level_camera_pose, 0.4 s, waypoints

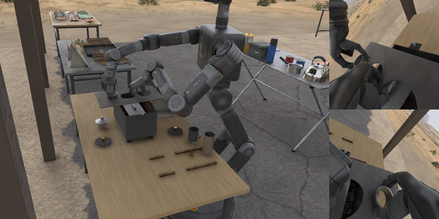R -265 639 1410, 0 100 0, -7 0 -100, 47, tips 16 16 124, 25 78 125, 7 79 125, -10 43 56, -22 42 51. L -132 673 1457, 1 100 -1, 100 -1 -2, 0, tips 19 -42 107, 19 -51 108, 7 -45 63, -10 -43 56, -22 -42 51. Base. Camera 883, 2 45 89, 100 -4 0
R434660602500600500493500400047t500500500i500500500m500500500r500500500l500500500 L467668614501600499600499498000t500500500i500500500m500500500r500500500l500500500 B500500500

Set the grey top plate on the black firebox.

R434656605501600501480501402032t504545484i497476494m499475492r500500501 L468664613500600500599500484000t503476480i505521483l501501501
